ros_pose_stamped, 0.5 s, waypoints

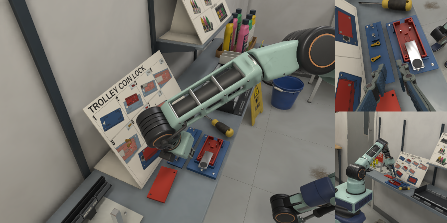R 606 -29 65, -20 -52 -83, -94 35 0, 24. Camera 585 472 615, 11 -78 -61, -99 -12 -3
pose: {position: {x: 0.6060, y: -0.0286, z: 0.0651}, orientation: {x: 0.543, y: -0.786, z: 0.165, w: 0.243}}
gripper: {position: 0.0239}

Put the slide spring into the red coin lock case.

pose: {position: {x: 0.6336, y: -0.0430, z: 0.0489}, orientation: {x: 0.553, y: -0.793, z: 0.150, w: 0.210}}
